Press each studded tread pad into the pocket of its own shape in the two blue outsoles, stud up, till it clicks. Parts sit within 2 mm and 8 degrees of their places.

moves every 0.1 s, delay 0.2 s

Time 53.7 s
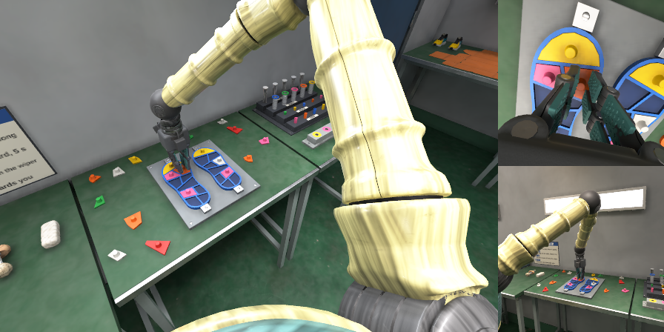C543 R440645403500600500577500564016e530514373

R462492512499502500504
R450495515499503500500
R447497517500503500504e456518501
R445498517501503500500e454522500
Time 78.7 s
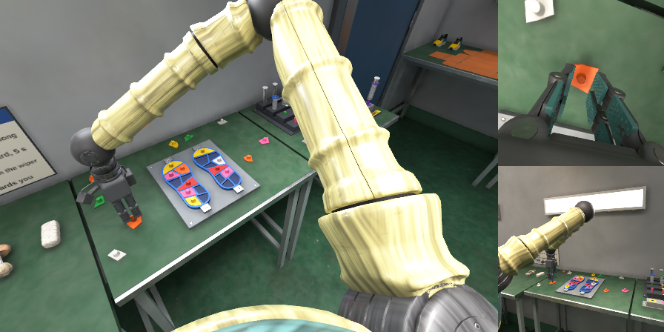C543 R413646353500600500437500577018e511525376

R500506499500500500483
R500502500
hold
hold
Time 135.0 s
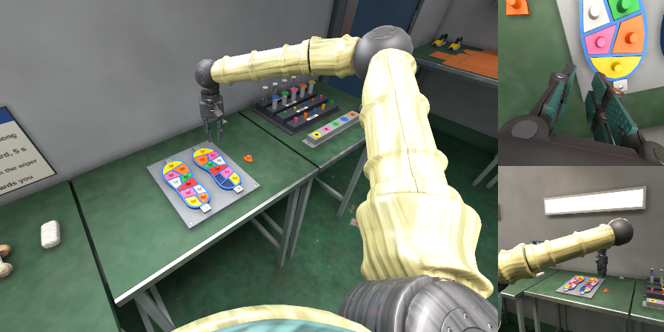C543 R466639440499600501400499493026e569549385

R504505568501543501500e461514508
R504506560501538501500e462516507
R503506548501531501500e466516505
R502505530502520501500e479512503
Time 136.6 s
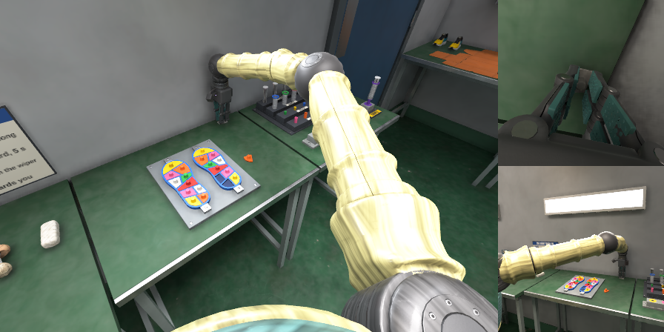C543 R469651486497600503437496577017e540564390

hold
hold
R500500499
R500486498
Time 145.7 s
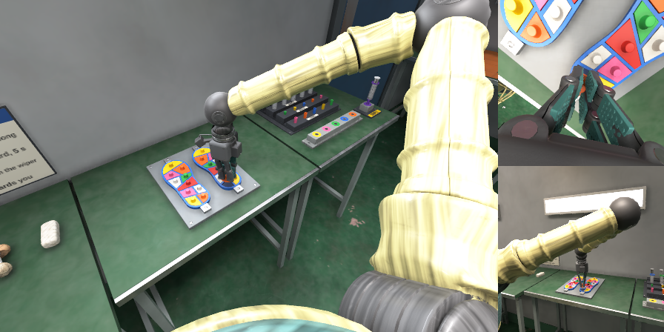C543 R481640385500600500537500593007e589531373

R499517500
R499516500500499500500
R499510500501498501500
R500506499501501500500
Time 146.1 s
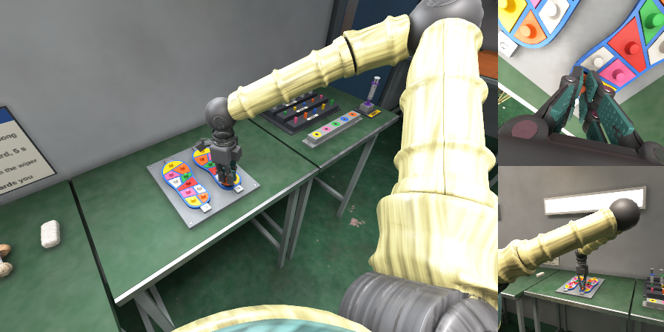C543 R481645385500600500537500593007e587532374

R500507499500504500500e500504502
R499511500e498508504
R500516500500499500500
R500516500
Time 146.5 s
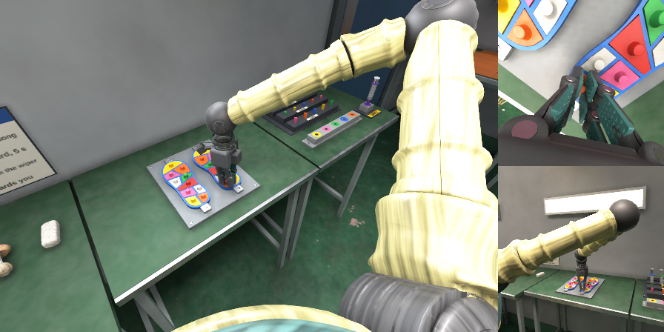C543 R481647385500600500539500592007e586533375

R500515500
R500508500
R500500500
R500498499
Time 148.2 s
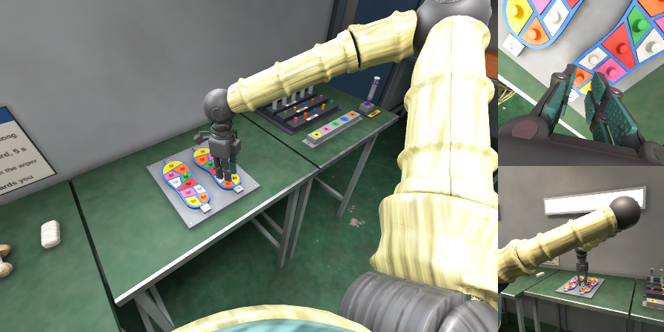C543 R480637387500600500538500593035e589530373

R484453536e487487499
R486461534500500500519e485489500
R488470528e486491501
R492481518
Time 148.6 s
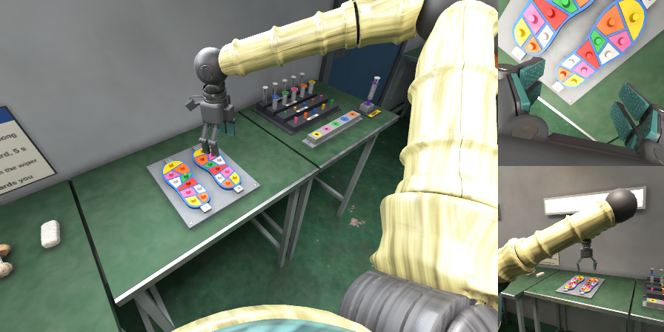C543 R475616400500600500538500593098e586524371

hold
R499499501
hold
hold
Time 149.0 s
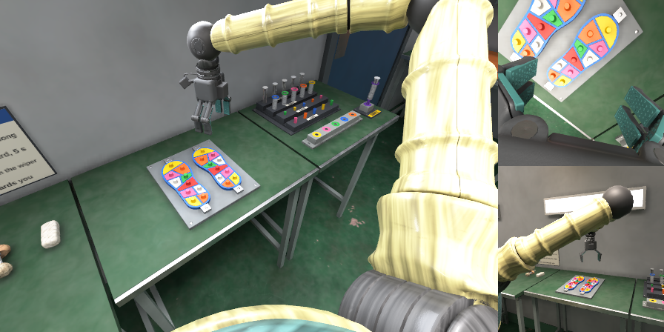C543 R472607408500600500538500593112e582521371

hold
hold
hold
hold
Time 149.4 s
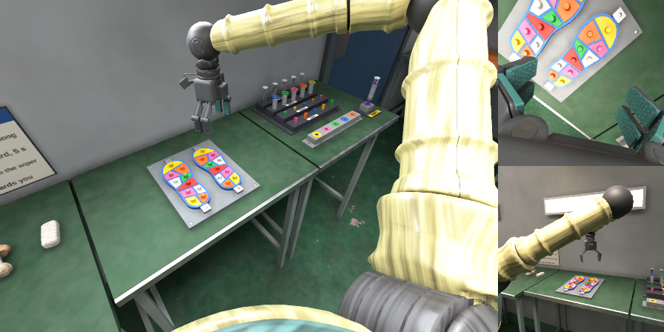C543 R472607408500600500538500593112e582521371

hold
hold
hold
hold
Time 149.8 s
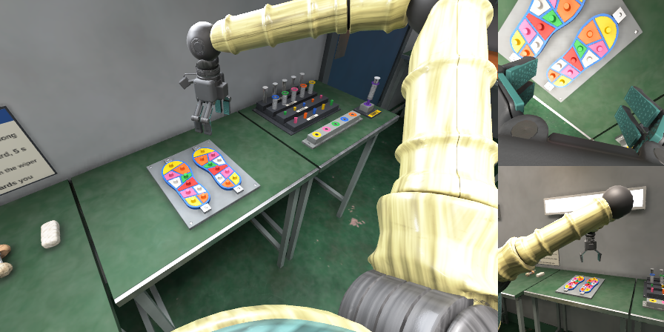C543 R472607408500600500538500593112e582521371

done
